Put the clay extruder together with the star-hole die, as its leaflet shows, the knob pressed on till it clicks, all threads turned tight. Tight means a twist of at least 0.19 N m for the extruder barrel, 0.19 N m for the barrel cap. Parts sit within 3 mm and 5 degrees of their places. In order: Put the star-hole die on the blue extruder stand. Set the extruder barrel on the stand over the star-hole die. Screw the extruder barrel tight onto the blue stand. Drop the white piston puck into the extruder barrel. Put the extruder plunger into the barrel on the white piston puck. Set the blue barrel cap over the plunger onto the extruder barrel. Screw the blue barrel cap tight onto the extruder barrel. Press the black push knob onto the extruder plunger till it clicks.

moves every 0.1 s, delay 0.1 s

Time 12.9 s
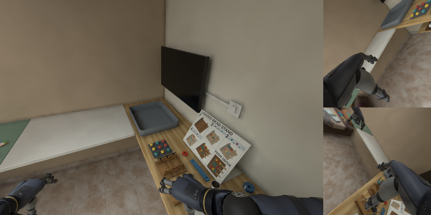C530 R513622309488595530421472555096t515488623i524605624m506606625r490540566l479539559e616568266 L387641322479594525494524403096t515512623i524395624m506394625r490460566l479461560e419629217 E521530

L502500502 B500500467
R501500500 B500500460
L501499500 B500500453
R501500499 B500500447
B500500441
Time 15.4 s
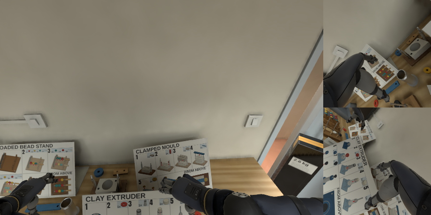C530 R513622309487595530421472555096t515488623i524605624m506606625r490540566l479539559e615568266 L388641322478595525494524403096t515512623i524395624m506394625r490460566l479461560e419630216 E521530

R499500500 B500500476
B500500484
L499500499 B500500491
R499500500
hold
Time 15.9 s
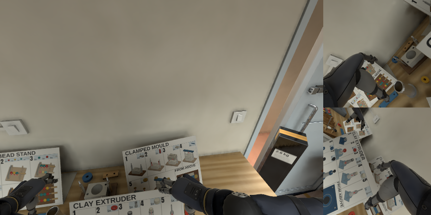C530 R513622309487595530421472555096t515488623i524605624m506606625r490540566l479539559e616568265 L387641322478594525494524403096t515512623i524395624m506394625r490460566l479461560e419629217 E521530

hold
hold
E499508
E498532
E495564
E493594
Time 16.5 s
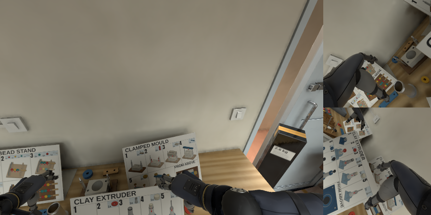C532 R513621309487595530421472555096t515488623i524605624m506606625r490540566l479539559e616567266 L387640322478594525495524403096t515512623i524395624m506394625r490460566l479461560e419628217 E521532

E492611
E492610
E494590
E496556
hold
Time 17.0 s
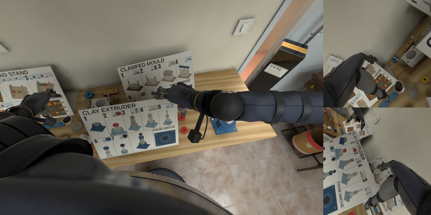C563 R510610315486595529419472552096t515488623i524605624m506606625r490540566l479539559e614556276 L384629324478595524498524403096t515512623i524395624m506394625r490460566l479461560e419617221 E518563

hold
hold
hold
hold
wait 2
Re503516495
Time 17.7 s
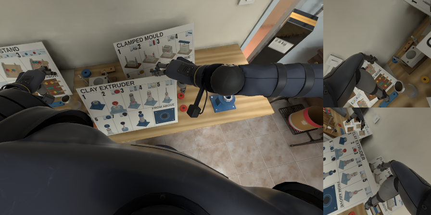C568 R509608317486595529419472552096t515488623i524605624m506606625r490540566l479539559e614554278 L383627325478594524499524403096t515512623i524395624m506394625r490460566l479461560e419615222 E518568

Re503533490
Re501539488
Re499539487
Re497540486
Re493540486
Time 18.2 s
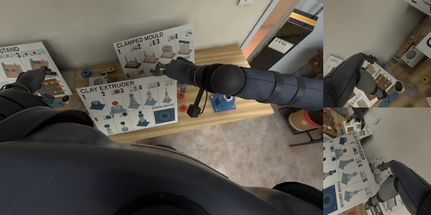C568 R509608317486595529419472552096t515488623i524605624m506606625r490540566l479539559e614570273 L383627325478594524499524403096t515512623i524395624m506394625r490460566l479461560e419615222 E518568

Re490539486
Re487539485
Re484539484
Re481538483
Re477537483
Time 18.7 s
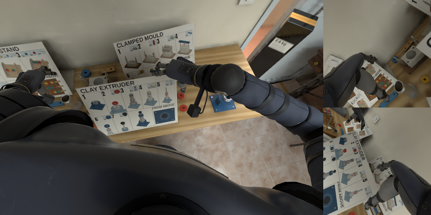C568 R509608317486595529419472552096t515488623i524605624m506606625r490540566l479539559e608591265 L383627325478594524499524403096t515512623i524395624m506394625r490460566l479461560e419615222 E518568

Re474536483
Re470535483
Re466533482
Re463531482
Re470522486
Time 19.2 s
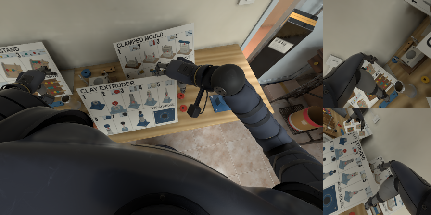C568 R509608317486595529419472552096t515488623i524605624m506606625r490540566l479539559e593611256 L383627325478594524499524403096t515512623i524395624m506394625r490460566l479461560e419615222 E518568

hold
hold
hold
R515501503500502500500t500506501i500490501m500493500
R529505506500504499500t500512501i500485501m500488500
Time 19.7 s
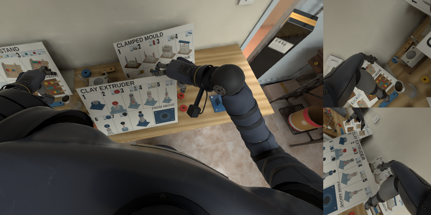C568 R510608317486595529419472552096t515488623i524605624m506606625r490540566l479539559e585616252 L383627325478595524499524403096t515512623i524395624m506394625r490460566l479461560e419615222 E518568

R535515507500504499500t500512501i500486500m500488500
R537525507500505499500t500513500i500489500m500488500 L501499500
R533537507500505499500t500512500i500495500m500488500
R526546506500505498500t500506500i500494500m500489500e508505465
R517552504500506499500t500506500i500495500m500495500e499508467
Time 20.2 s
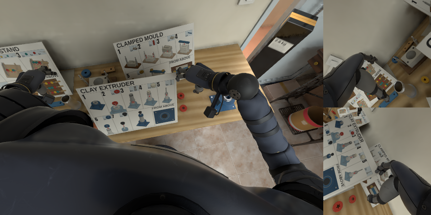C568 R529624321491595530424474560063t515508624i524586625m506585625r490540566l479539559e596616236 L383627325477594524498524403096t515512623i524395624m506394625r490460566l479461560e419615222 E518568

R510554502500506500500i500498500
R506555501496505499500t500514499i499495500m500495499r500500498l500500499
R503555502492505499500t500502500i500498500m500498500r500500499l501500500
R501555503489506499500t500510499i500493499m500493499r500500498l500500499
R501553502487506498500t500495500i500501500m501501500r500500501l500500501
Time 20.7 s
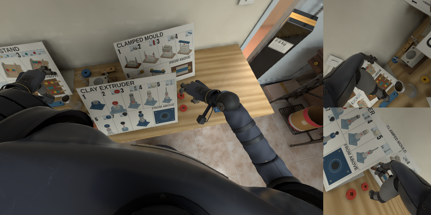C568 R533655322495598520431482570049t515516624i524579625m506580625r490540565l479539559e592620229 L383627325477594524499524403096t515512623i524395624m506394625r490460566l479461560e419615222 E518568

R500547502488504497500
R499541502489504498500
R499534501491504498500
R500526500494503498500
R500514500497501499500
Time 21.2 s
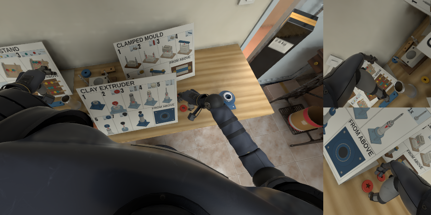C568 R533675322500600502436498576054t515512624i523581625m507581625r490540566l478539560e586622233 L383627325478594524499524403096t515512623i524395624m506394625r490460566l479461560e419615222 E518568

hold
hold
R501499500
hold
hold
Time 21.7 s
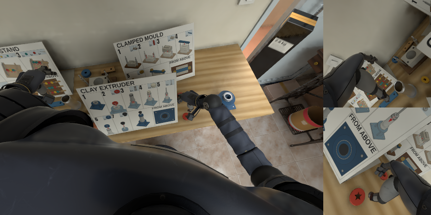C568 R533678322500600500436500577054t515512624i523581625m507581625r490540566l478539560e585622234 L383627325478594524499524403096t515512623i524395624m506394625r490460566l479461560e419615222 E518568

R502500492500508500500
R505500483500516500500
R505503478500518500500
R505504480500518500500
R504504484500514500500
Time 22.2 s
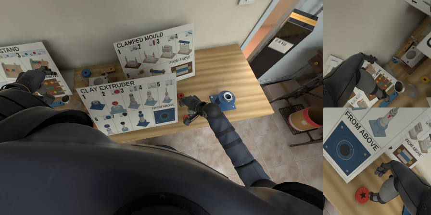C568 R535678315500600500454500589054t515512624i523581625m507581625r490540566l478539560e581624224 L383627325478594524499524403096t515512623i524395624m506394625r490460566l479461560e419615222 E518568

R503503489500510500500
R502501494
R501500498500502499500
hold
hold
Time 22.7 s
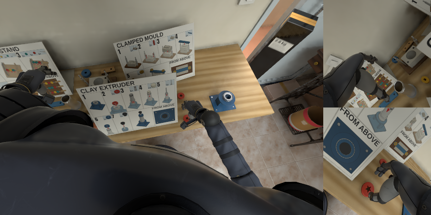C568 R536679311500600500467500594054t515512624i523581625m507581625r490540566l478539560e576626215 L383627325478594524499524403096t515512623i524395624m506394625r490460566l479461560e419615222 E518568

R500499495
R501499491
R502500490
R502501492
hold
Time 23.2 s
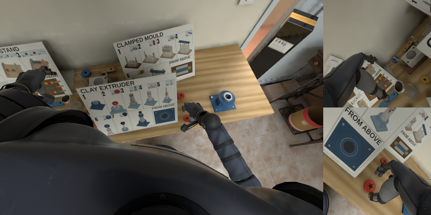C568 R537679308500600500467500594054t515512624i523581625m507581625r490540566l478539560e577625212 L383627325478594524499524403096t515512623i524395624m506394625r490460566l479461560e419615222 E518568

R501501499
hold
hold
hold
R500502500
R500505500
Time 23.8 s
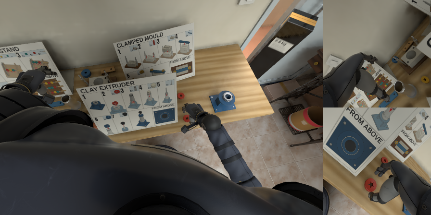C568 R537679307500600500467500594054t515512624i523581625m507581625r490540566l478539560e577625211 L383627325478594524499524403096t515512623i524395624m506394625r490460566l479461560e419615222 E518568

R500506500499499501500
R500505500
R501505500500500500500
R500505499
R500505499
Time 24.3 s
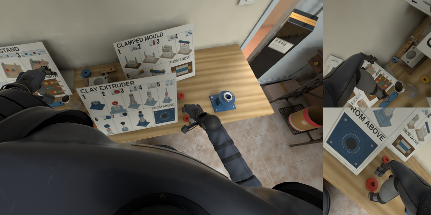C568 R537682307500600500466500594054t515512624i523581625m507581625r490540566l478539560e578625212 L383627325478595524499524403096t515512623i524395624m506394625r490460566l479461560e419615222 E518568

R500505500
R500505500
R500504500
R500504500
R500505500
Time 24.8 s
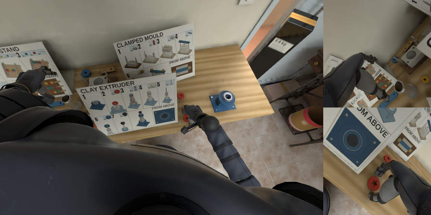C568 R537685307500600500466500594054t515512624i523581625m507581625r490540566l478539560e577625212 L383627325478595524499524403096t515512623i524395624m506394625r490460566l479461560e419615222 E518568

R500505500
R500500499
Ri501502501m499501501
Ri501501500
hold
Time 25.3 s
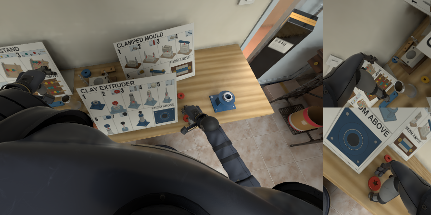C568 R537686307500600500466500594055t515512624i523581625m507581625r490540566l478539560e577625212 L383627325478594524499524403096t515512623i524395624m506394625r490460566l479461560e419615222 E518568

hold
hold
Rt500506500i500495500m500495500
hold
Ri500495500
R501500500t500504500i500495500m500495500
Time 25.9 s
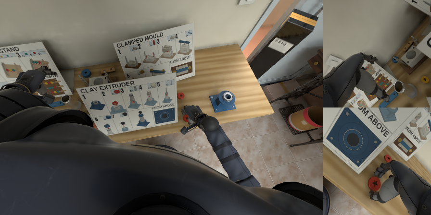C568 R537685307500600500466500594047t515516624i524578625m506579625r490540566l478539560e577625212 L383627325478595524499524403096t515512623i524395624m506394625r490460566l479461560e419615222 E518568

Rt500503500i500495500m500495500
Rt500503500i500495500m500495500
Rt500503500i500495500m500495500
Rt500499500i499500500m500495500
Rt500501500i499499500m500499500
Rt500506499i499497499m500498499r500500499l500500499
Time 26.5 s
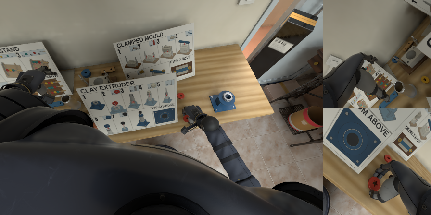C568 R537685307500600500466500594039t515518624i524572626m506572626r490540566l478539560e577625212 L383627325478594524499524403096t515512623i524395624m506394625r490460566l479461560e419615222 E518568

Rt501513498i500494499m500497498r500500497l501500497
Rt501514498i500493499m500495498
R500498500r500500497l501501497
R501491501t501513498i499493499m500494499r500500497l501501497
R504482502500501500500r500500497
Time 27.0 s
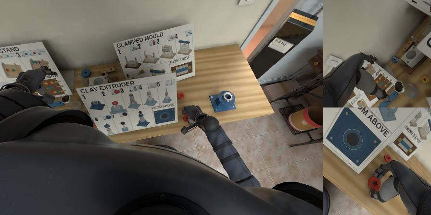C568 R537685307500600500466500594037t515520624i524572626m506572625r490540563l479540556e578625212 L383627325478594524499524403096t515512623i524395624m506394625r490460566l479461560e419615222 E518568

R509473504500502500500r500500497l500500498
R515469507500503500500m500494498r500500497l500500498
R525468512500503500500
R535469517500503500500r500501497l500501498
R542472520500503500500
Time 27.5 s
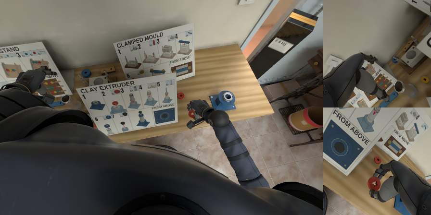C568 R545671310500600500470500595037t515520624i524571626m506572625r490540559l479540553e583624213 L383627325478594524499524403096t515512623i524395624m506394625r490460566l479461560e419615222 E518568

R545477521500504500500
R547481522500504500500
R548484523500504500500r499501499l500501499
R548488523500504500500
R546493521500504500500
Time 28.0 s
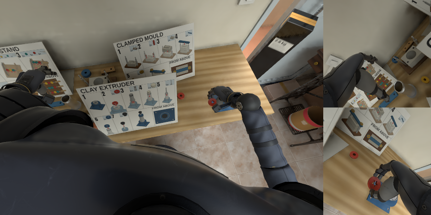C568 R569659322500600500477500597037t515520624i524571626m506572625r490541557l478541552e596618222 L383627325478594524499524403096t515512623i524395624m506394625r490460566l479461560e419615222 E518568

R541498519500503500500r500502499
R533502516500502500500
R525506512500502499500
R518507508500502499500
R509505504
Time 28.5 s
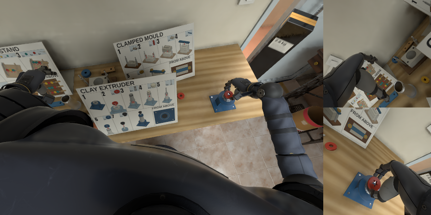C568 R590658331500600499482501598037t515520624i524571626m506572625r490543556l478542551e602613229 L383627325477594524499524403096t515512623i524395624m506394625r490460566l479461560e419615222 E518568

hold
hold
hold
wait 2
R499502499
R499505499
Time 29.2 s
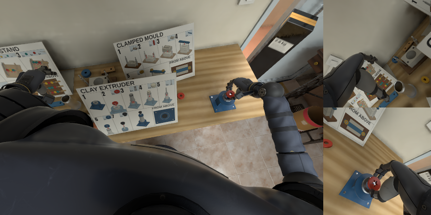C568 R592660332500600500483501598037t515520624i524571626m506572625r490543556l478542551e603613230 L383627325478594524499524403096t515512623i524395624m506394625r490460566l479461560e419615222 E518568

R499506499
R499505499
R500505499
R500505500
R500505500
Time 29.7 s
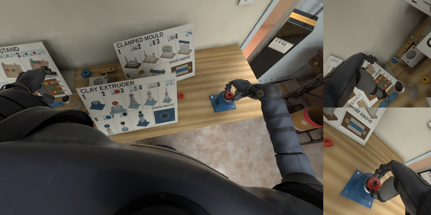C568 R592662332500600500483500598037t515520624i524571626m506572625r490543556l478542551e602614229 L383627325478594524499524403096t515512623i524395624m506394625r490460566l479461560e419615222 E518568

R500505500
R500506500
R500506500
R500506499500500500500t502514498m500496500
R500500499
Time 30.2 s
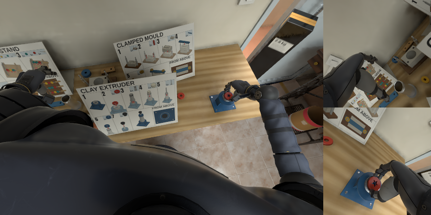C568 R592665332500600500483500598037t515519624i524571626m506571624r490543556l478542551e601614229 L383627325478594524499524403096t515512623i524395624m506394625r490460566l479461560e419615222 E518568

hold
hold
hold
hold
hold
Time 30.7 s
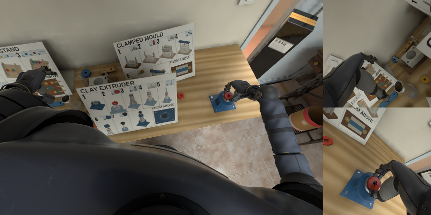C568 R592664332500600500483500598037t516520625i524571626m506571625r490543556l478542551e601614229 L383627325478595524499524403096t515512623i524395624m506394625r490460566l479461560e419615222 E518568

Rt500507499i499496499m500498499 L499510499t500492501i500511501m500508500
R501500500t500499500i500499500m500499500 L497522498499501500500t500488501i500515501m500512500
Rt500499500i500502500m500502500 L496531498498501500500t500488501i500514500m500512500e505498493
R501497500t500498500i500503500m500503500 L497536498t500488500i500511500m500512500e498493489
R502487499502498500500t500497500i500504500m500504500 L497533497499500500500t500487500i500505500m500512500e491489486
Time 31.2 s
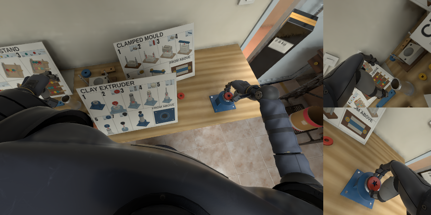C568 R592664332500600500483500598039t516518625i524572626m506572625r490543556l478542551e601614229 L382636325478595523498523403079t515501624i524409625m506405625r490460566l479461560e421615220 E518568

R507476498505496498500t500493500i500509500m500508500r500499502l500499501 L496526496t500494500i500506500m500511500e489489489
R516469496508492496500t500494500r500497503l501497503 L497514497t500495500i500504500m500505500e493493494
R525467494511489495500r500498506l500499504 Lt500497500i500502500e498498498
R535469493512488493500t500499500m500502500r500499504l500499503 Lt500486499i499506500m500504499r500500498l500500498
R541472492511488491500r500500503l500501504 Lt500498500i500502500m500502500r500499500l501500500
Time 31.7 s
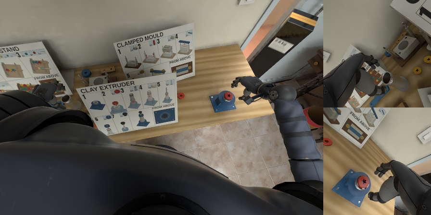C568 R599651330505599512471490595055t515512625i524581626m506581625r490540559l478540553e609609223 L381647323478595522498522402058t515490624i524417625m506417625r490460566l479461560e417611216 E518568

R544474492509488490500r500500502l501499504 Lt500491499i500506499m500506499r500500499l500500498
R544476492506488489500r500500502l501499504 Lt500505500i500498500m500499500r500500501l500500501
R545477493501488490500r500500502
R546478494496489491500r500500502
R546479495494489492500r500500502
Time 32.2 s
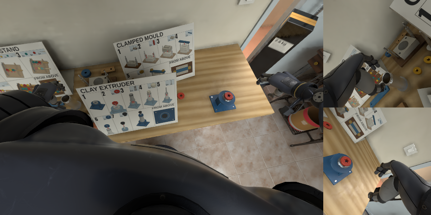C568 R623637327519594528448486584055t515511625i524582626m506581625r490540563l479539559e623594216 L381647323478595522498522402051t515485624i523420625m506420625r490460566l478461559e417611216 E518568

R544480495494489494500r500500502
R540482494495490496500
R535483494497491498500 L500500500
R528486496498492499500
R521489497499494499500
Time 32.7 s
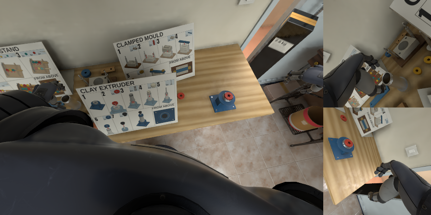C568 R646626323523594523431499573055t515511625i524582626m506581625r490540566l479539559e628584222 L381647323478595522498522402054t515488624i523418625m506419625r490460566l478461560e417611216 E518568

R511494499
hold
hold
R500500500500500500500
hold
R500500500
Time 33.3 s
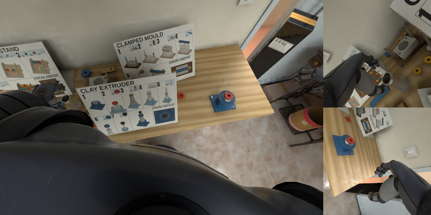C568 R652623322522595524428500569055t515511625i524582626m506581625r490540566l479539559e629583225 L381647323478595522498522402054t515488624i523418625m506419625r490460566l478461560e417611216 E518568

L500500501499500499500
L498503502496500496500e486494504
L496507504494500493500
L494511506491501491500e470490513
L493512506490501490500e468490517
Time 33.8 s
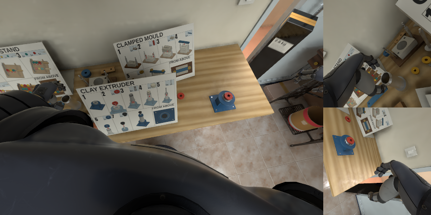C568 R652624322522594524428500569055t515511625i524582626m506581625r490540566l479539559e629583225 L380649324483597517499517401054t515488624i523418625m506419625r490460566l478461560e412610218 E518568

L494513505490500489500
L496514505491500490500
L497517503494500494500
L498519502
L500518500
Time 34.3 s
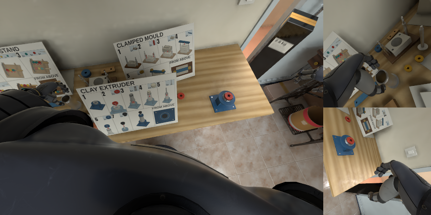C568 R652623322522595524428500569055t515511625i524582626m506581625r490540566l479539559e629583225 L378657326500600500499500400054t515488624i523418625m506419625r490460566l478461560e401606227 E518568

L500514499
L500508500
hold
hold
hold
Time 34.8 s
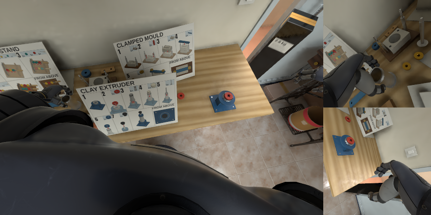C568 R652623322522595524428500569055t515511625i524582626m506581625r490540566l479539559e629583225 L378663326500600500499500400054t515488624i523418625m506419625r490460566l478461560e402608228 E518568

Lt500494500i500505500m500504500
hold
Lm500504500
Lt500500501i500505500m500504500
Lt500501500i500505500m500504500
Li500505500m500504500
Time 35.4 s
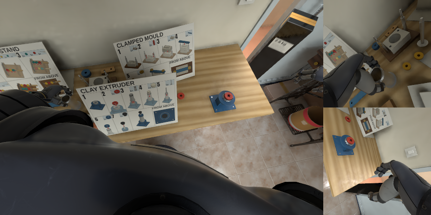C568 R652623322522595524428500569055t515511625i524582626m506581625r490540566l479539559e629583225 L378663326500600500499500400045t515483624i523424625m506423625r490460566l478461560e402608228 E518568

Li500502500m500504501
Li500499500m500504501
Li500501500m500499500
Lt501490499i500505499m500503498r500500499l501500499
Lt501482497i499510498m500507497r500500497l501500497
Lt502476495i499512497m500511496
L501494501501500501500m500510497r500500497
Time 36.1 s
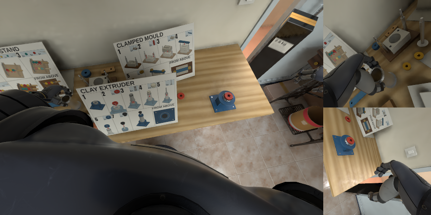C568 R652623322522595524428500569055t515511625i524582626m506581625r490540566l479539559e629583225 L378663326500600500499500400039t515482624i524428625m506428625r490460564l479461558e402608228 E518568

L502482503502501503500t502477495i499513497m500511497r500500497l500500498
L504470506504502504500l501500498
L507462510507502506500r500500497l501499498
L510455513509503508500r500500497l500499498
L513449517511504510500
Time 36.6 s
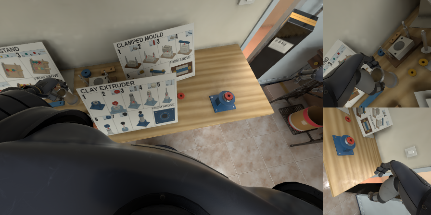C568 R652623322522595524428500569055t515511625i524582626m506581625r490540566l479539559e629583225 L380649330492599508496508400039t515482624i524429625m506428625r490460560l479460555e402607226 E518568

L516444522511504509500r500499497l500500498
L519442527510505506500e492502518
L522443531507505503500l500499498
L526445533504505501500
L530449535502505499500r499499499
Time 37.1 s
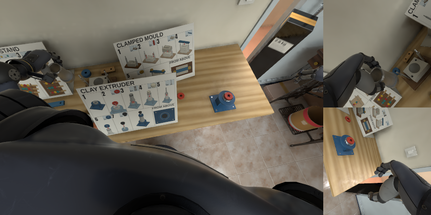C568 R652623322522594524428500569055t515511625i524582626m506581625r490540566l479539559e629583225 L392615347483595527485524404039t515482624i524429625m506428625r491459557l478459552e395606238 E518568

L535452536502505497500
L540457536502505497500
L544462536502506497500r500498499
L549467536502506497500
L553472534502505497500
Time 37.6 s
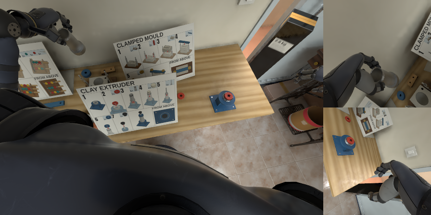C568 R652623322522595524428500569055t515511625i524582626m506581625r490540566l479539559e629583225 L412595365490595531478528407039t515482624i524429625m506428625r490458556l478458551e386599262 E518568

L557478532502505496500
L560484529502506496500e506482551
L564489525502506496500e518493549
L566493521502505495500e531504547
L568496517502506495500e540513543
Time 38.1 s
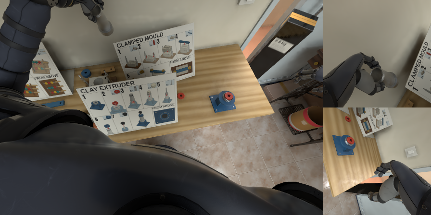C568 R652623322523594524428500569055t515511625i524582626m506581625r490540566l479539559e629583225 L448585381499594533470532410039t515482624i524429625m506428625r490457556l478458551e391589297 E518568

L570500513502506495500
L571504509501506495500
L571506505501506496500
L570509500501506496500
L569511496500506496500
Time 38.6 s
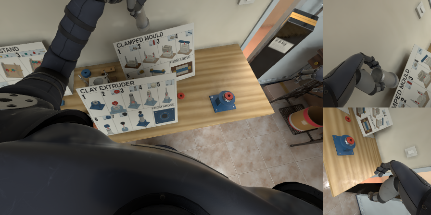C568 R652623322522595524428500569055t515511625i524582626m506581625r490540566l479539559e629583225 L483587386508594534464535413038t515482624i524429625m506428625r490457556l478458551e412595311 E518568

L568513492500506496500
L567515488500506496500
L565517485500505496500
L563518482499505496500
L562520478499506497500
